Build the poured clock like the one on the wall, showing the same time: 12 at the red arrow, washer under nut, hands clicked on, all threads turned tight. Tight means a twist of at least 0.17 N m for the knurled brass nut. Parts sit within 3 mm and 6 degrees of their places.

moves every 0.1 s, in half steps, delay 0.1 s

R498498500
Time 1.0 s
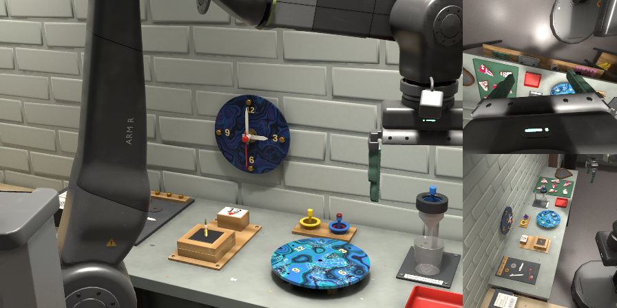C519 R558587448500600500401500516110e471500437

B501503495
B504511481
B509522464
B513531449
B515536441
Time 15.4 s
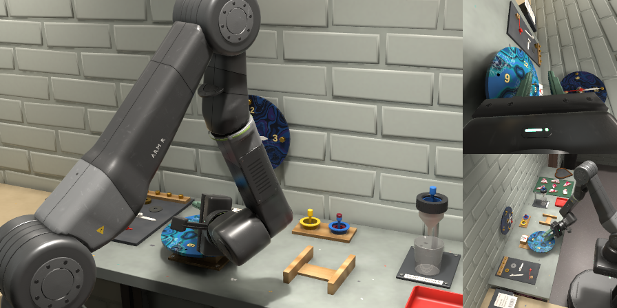C519 R474637556459523588516407532034e489530494

R471498592455510538500
R473498592455516536500
R471498592457522536500
R471498592459528537500
R471498594461532537500
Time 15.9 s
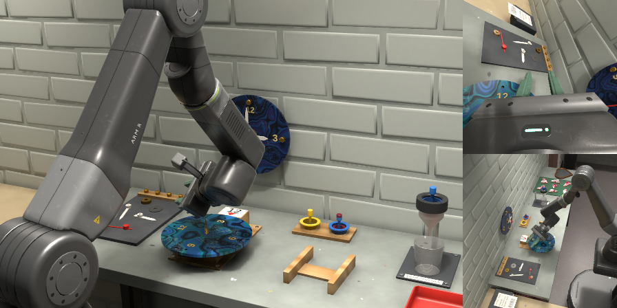C519 R467637580455542579545434561034e470525505

R470500597465536536500
R468502601469538535500
R467508601475538534500
R470522597480536531500
R475536583483530526500
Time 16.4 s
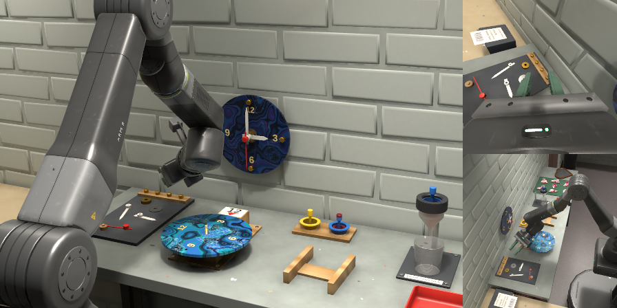C519 R457638611463554576582481553034e457529516

R485540552486522519500
R492536522490514512500
R499522504495508505500
R500508500
hold
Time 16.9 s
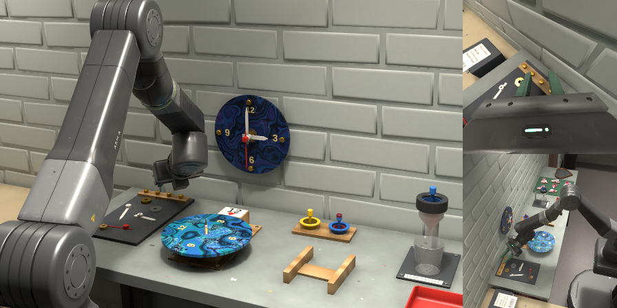C519 R453647625469557576592500538034e453538526

hold
hold
hold
R501500496
R503500495
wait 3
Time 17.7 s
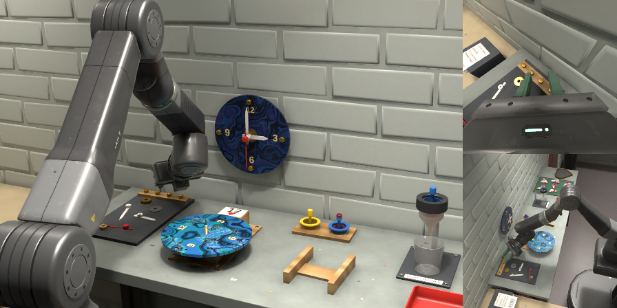C519 R454647624469557576592500538034e453538526

R498508502
R497518507
R497522507
R497522503
R498518500
R500512498
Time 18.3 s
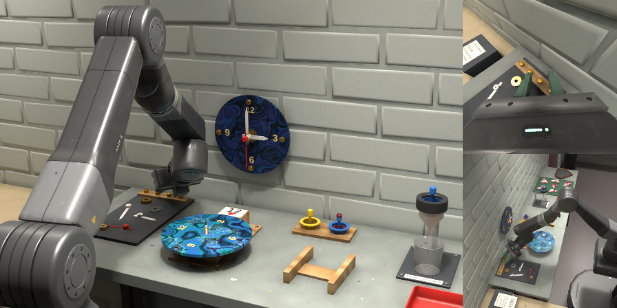C519 R453652626469557576592500538034e454541529

R502504498
R500500498
hold
hold
R500498498500500500475
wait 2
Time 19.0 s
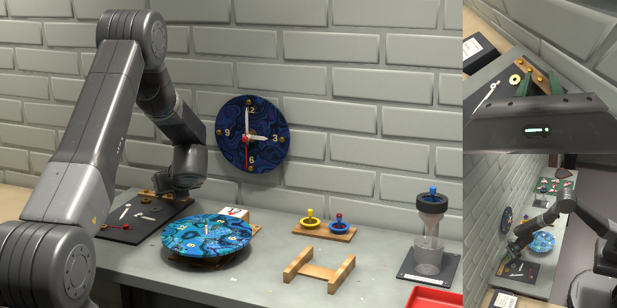C519 R453654626469557576592500538034e454543530

hold
hold
R502498498502500500497
hold
R500498498500500500497
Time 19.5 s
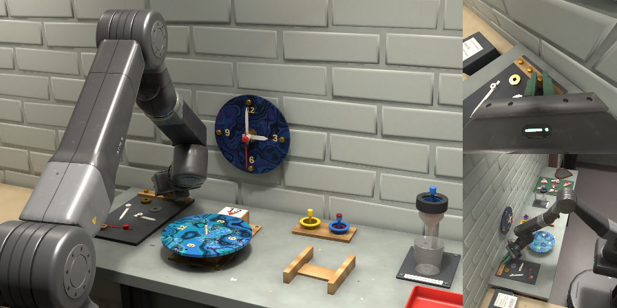C519 R453654626469557576592500538011e454543530

hold
hold
hold
R500486498
R501472496
R507454486504500499500
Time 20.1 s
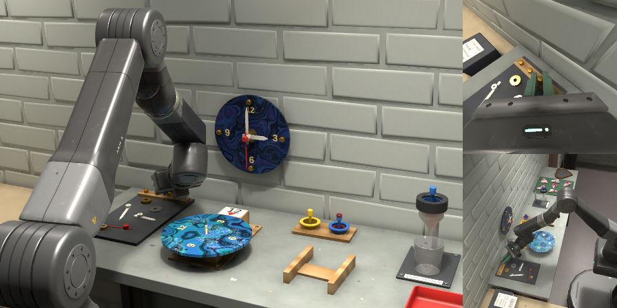C519 R453652626469557576592500538011e454542529

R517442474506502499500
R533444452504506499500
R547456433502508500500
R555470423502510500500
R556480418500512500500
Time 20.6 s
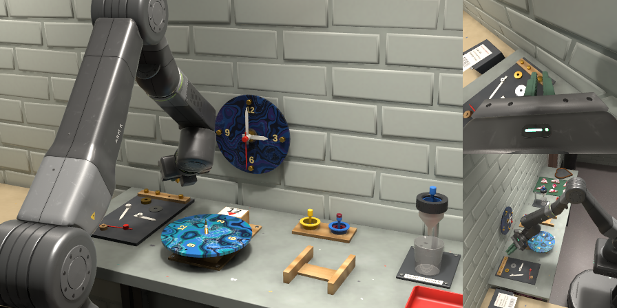C519 R462639614473555579594498533011e456531519

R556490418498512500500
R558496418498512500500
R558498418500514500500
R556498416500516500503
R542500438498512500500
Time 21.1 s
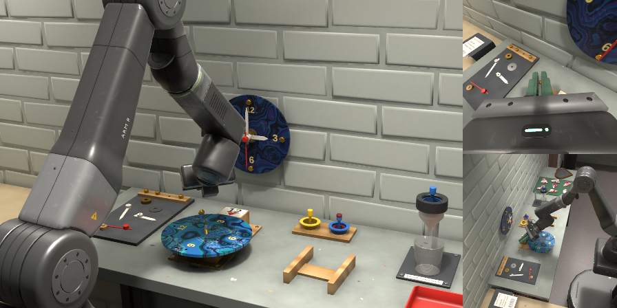C519 R476638593482555581597498522006e464522505

R518500471
hold
hold
R494490491503480483515
R490480482503458467500
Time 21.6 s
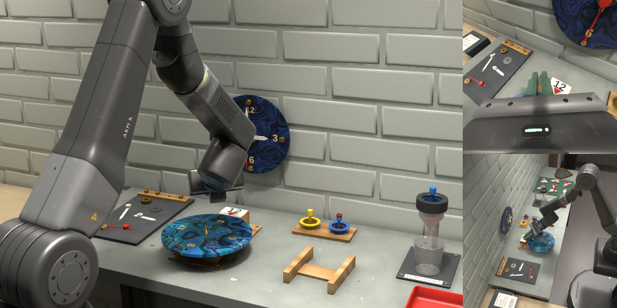C519 R482638585486556582598497519017e467520501

R485482477503442456500
R482490475502432453500
R483492477502428451500
R483494477502426451500
R485496479502426453500
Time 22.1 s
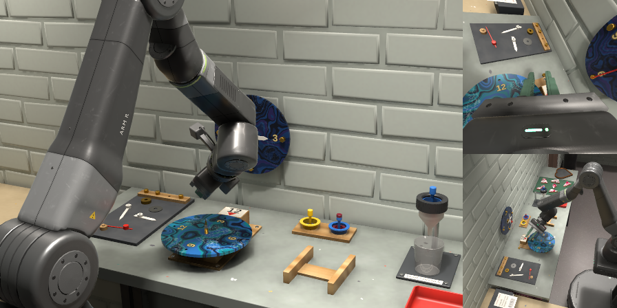C519 R478634579466565568559459569022e464518498

R488498480501426455500
R486500481499424457500
R486500481497424460500
R486500483496424460500
R486498483494424462500
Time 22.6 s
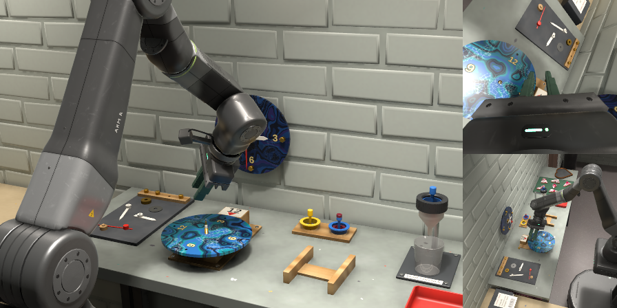C519 R474634574457582538479450584022e460518501

R486500483490424465500
R489500486489424466500
R489502494489424468500
R490504502485426468500
R496506509481426469500
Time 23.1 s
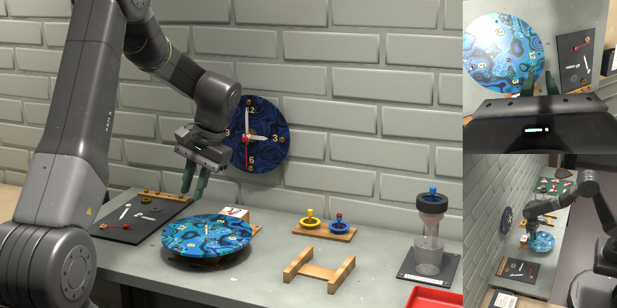C519 R471634571472596501415475546022e451519507

R501506514480426472500
R505506515478428472500
R505504515475432471500
R505504515471434471500
R506504517465434473500
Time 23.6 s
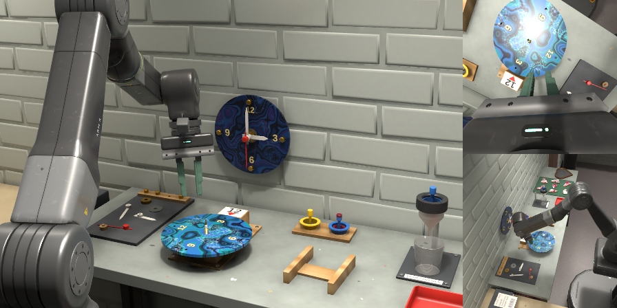C519 R472636576510595472402504481022e441527519

R508506519463438471500
R508506519461440472500
R508506519457444470500
R510506520452448469500
R512510526451450470500
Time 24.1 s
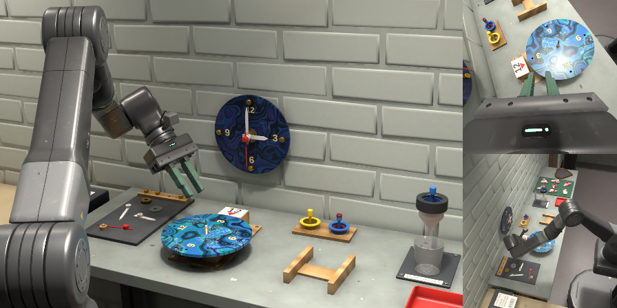C519 R474638582555572457432508427022e430541532

R515514532455456471500
R521532549477476480500
R528548562500496492500
R524550544
R512544520
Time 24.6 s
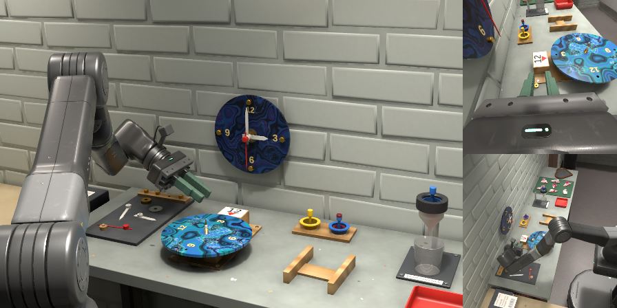C519 R479646595576549458452499412022e426563544

R503524505
hold
hold
hold
hold
hold
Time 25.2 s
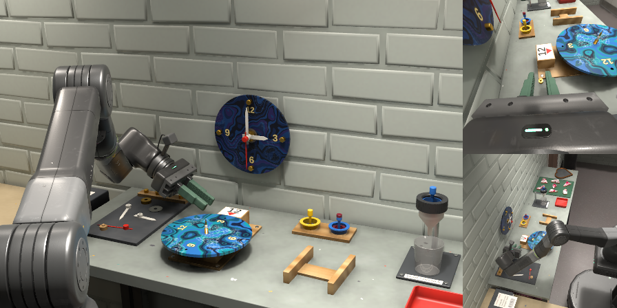C519 R480651596576550458452500412022e426569547

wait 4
R507508492
R512520489
R512524491
R507522494
R503518495
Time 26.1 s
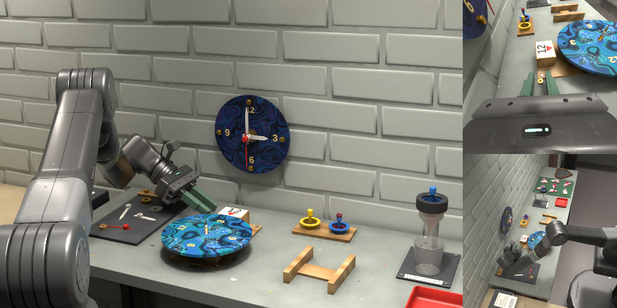C519 R482655595576550458452500412022e427571548

R501514496502500500500
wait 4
R502498498500500500486
hold
hold
hold
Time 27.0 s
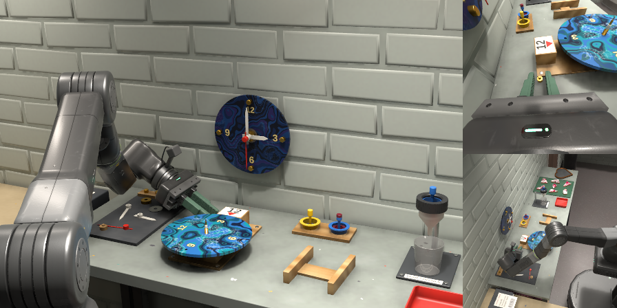C519 R482658595576550458452500412022e428573548

hold
hold
hold
R500498498500500500497
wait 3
R502486498
R500476498503500503500
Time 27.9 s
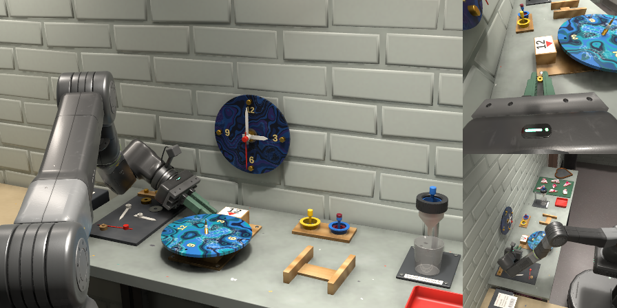C519 R482658595576550458452500412011e428573548

R493472495507500513500
R488474492513502524500
R484478493517502529500
R480488492517500531500
R478494492517500531500
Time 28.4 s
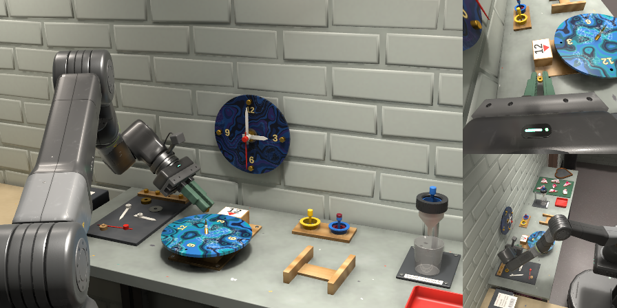C519 R479652594567564462451500413011e429560543

R480496492517500531500
R482498494517500531500
R482498494519500531500
R484498493519500531500
R484500493517500531500
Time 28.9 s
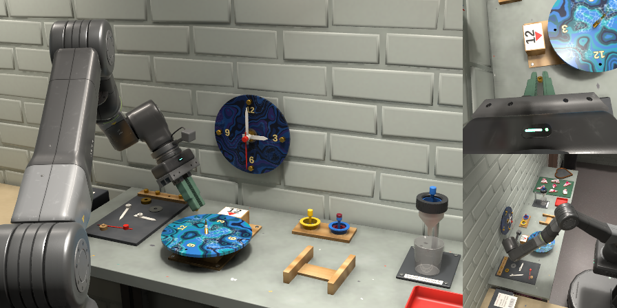C519 R474651593545586475451500413011e431546535

R482502494517500531500
R484502493517500529500
R484504491517500529500
R484506493517500531500
R485508495517500531500
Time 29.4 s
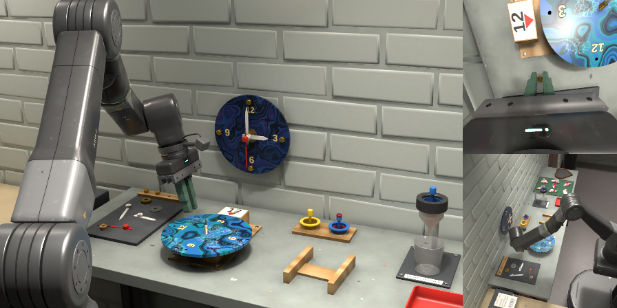C519 R469653591518598490451500413011e437537529

R484510493517500531500
R486514493517500531500
R489516494517500531500
R491520496516500527500
R495522497513500522500
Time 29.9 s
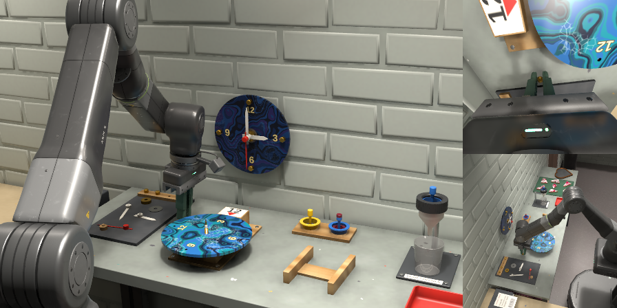C519 R465656590488599507451500413011e444534525

R498514498507500513500
R500502500503500505500
R500498498
hold
R502498498500500500511
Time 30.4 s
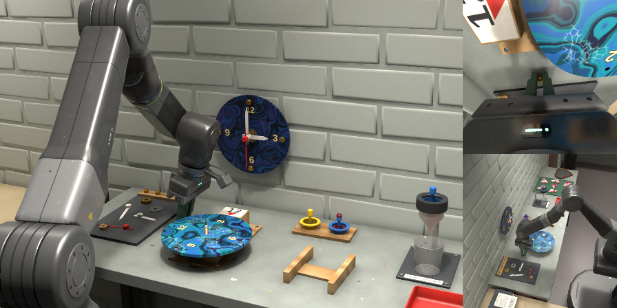C519 R464660590477597513451500413011e448535525

hold
R500498498
hold
hold
hold
hold
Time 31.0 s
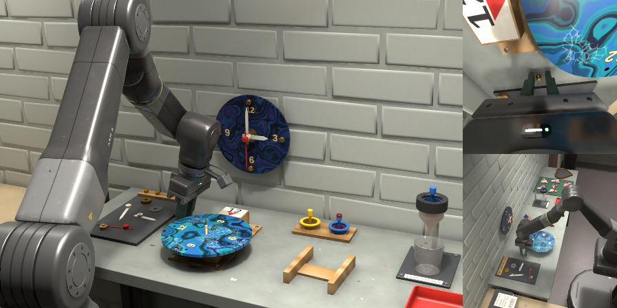C519 R464660590477597513451500413022e448535525

hold
hold
hold
R500488498
R500478498498506500500
R500478498490530500500
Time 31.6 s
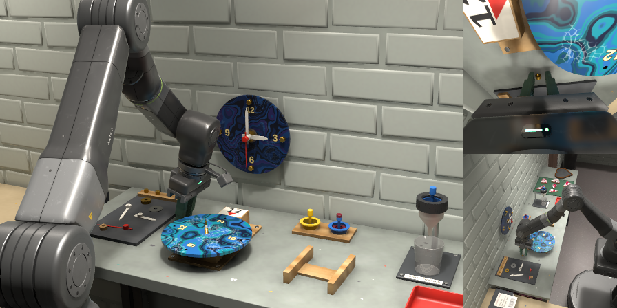C519 R464658590477597513451500413022e448535525

R500482498482558500500
R500488498479574498500
R500490498479582498500
R500490498479584496500
R500490498481584496500
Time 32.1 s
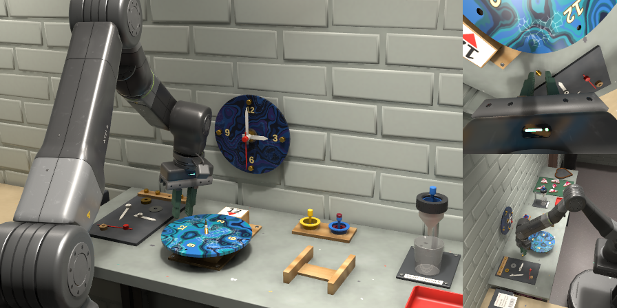C519 R464654590485599508409489459022e445533524

R498490498484584493500
R500490500484586491500
R500492500486586491500
R498494498490586490500
R498492498493586487500
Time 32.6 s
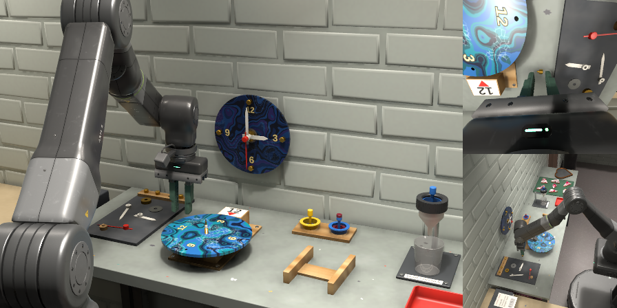C519 R464652591496600500408496539022e441533525

R500490500495586487500
R498492502497586486500
R497494503499586484500
R497498503500586482500
R497500503502586481500
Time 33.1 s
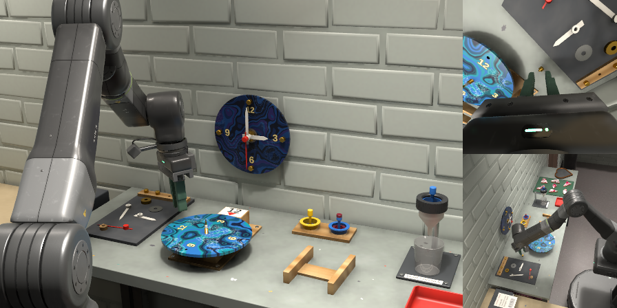C519 R464650591507600495459507591022e437534526

R498504502506586480500
R498508500508582480500
R498508498506568482500
R500506498505552487500
R502504498505528493500
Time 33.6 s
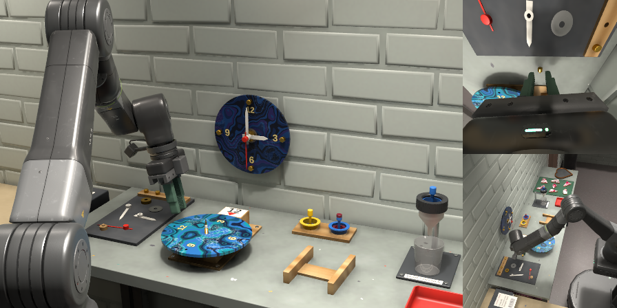C519 R463652592519598489535503594022e433537529

R502500498
hold
R500498498500500500500
hold
hold
hold
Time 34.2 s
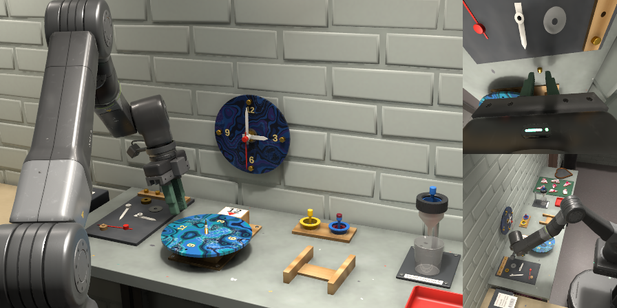C519 R463653592521597489547500588022e432538530

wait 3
R502510498
R502522498500502500500
R502524498
R502520498502502500500
R502516498
R501512496
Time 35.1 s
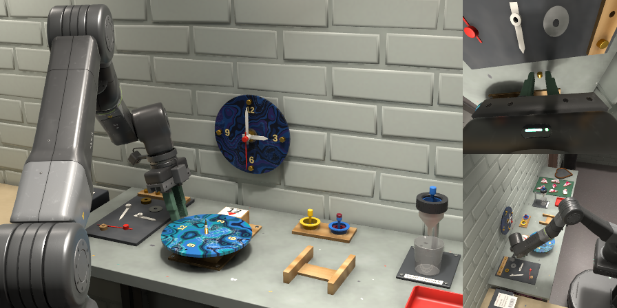C519 R463658592521597489548500588022e432540532

R500508498
R500502498
hold
hold
R502498498500500500487
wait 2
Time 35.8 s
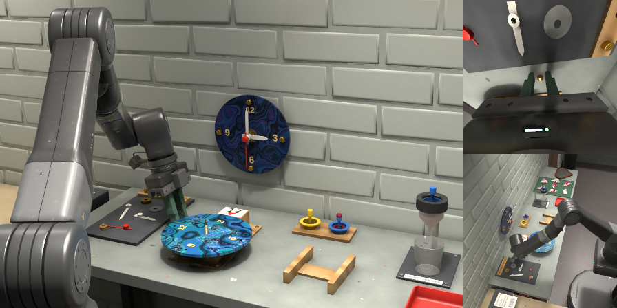C519 R463660592521597489548500588022e432542532

hold
hold
R500498498500500500497
R500498498500500500497
R500498498500500500497
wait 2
R502486498
R502474498500496498500
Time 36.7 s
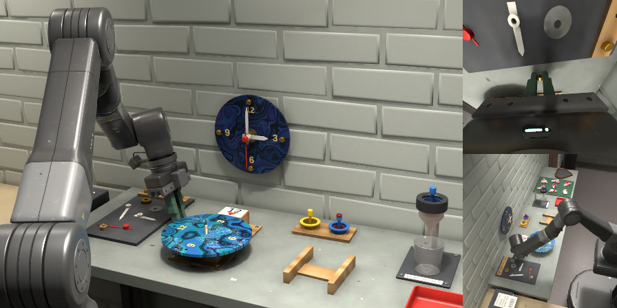C519 R463660592521597488548500588011e432542532

R501466496492472490500
R499464494484446481500
R499464494477432476500
R500468492472428473500
R502472489467428472500
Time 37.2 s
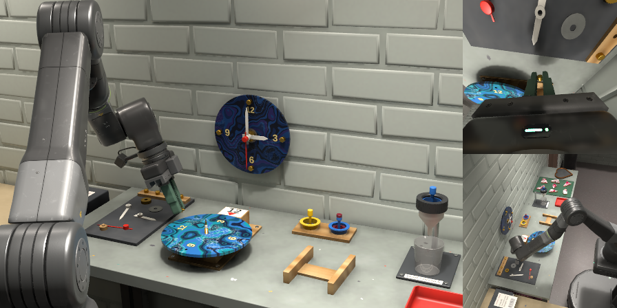C519 R463652592537592488515507599011e427538530

R501474487463430471500
R501478487459434472500
R501480485457436472500
R501482484455436471500
R501482484452438469500
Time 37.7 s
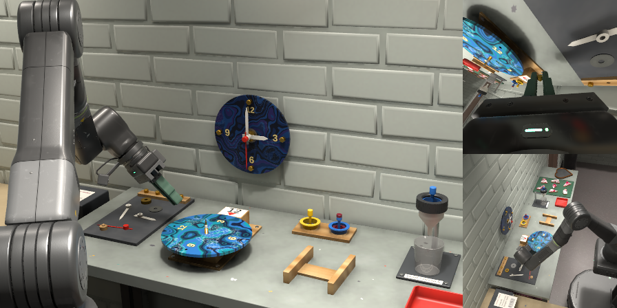C519 R463645589567574492459545579011e420537529

R501484484449442470500
R502486481447444471500
R502488479446444469500
R500488480444446469500
R500488480442448467500
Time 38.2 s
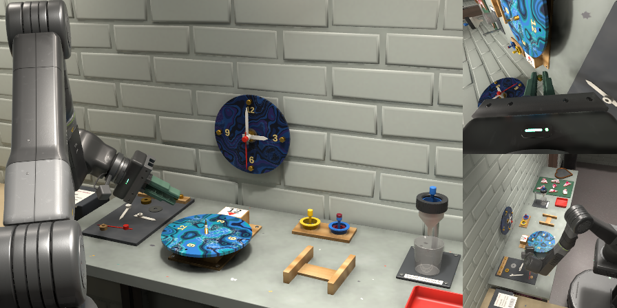C519 R463641584586550506449585516011e415538528

R501490477440450468500
R501492477439450466500
R501492477439452466500
R503494475439454466500
R502494473439454464500
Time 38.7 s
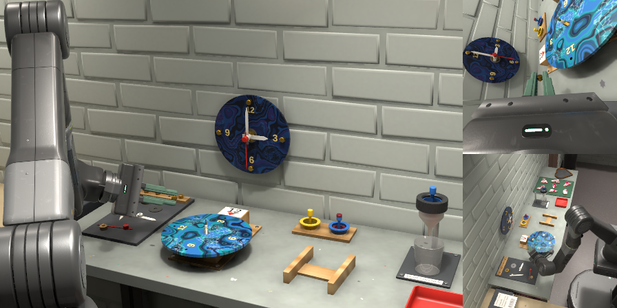C519 R463639579591531527487584447011e415538528

R502494469439454462500
R502496469439454462500
R501498465439456462500
R500500463441458462500
R501506467450464468500
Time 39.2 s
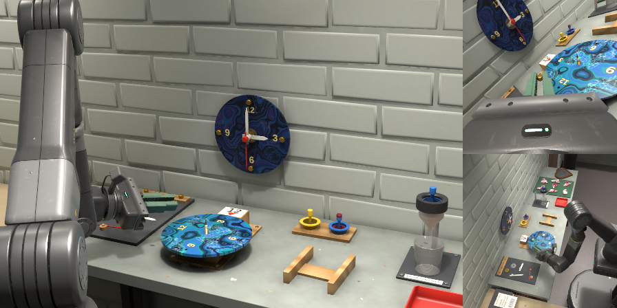C519 R463638572584523549537541417011e422536528

R500512473462474477500
R501508485479486488500
hold
hold
hold
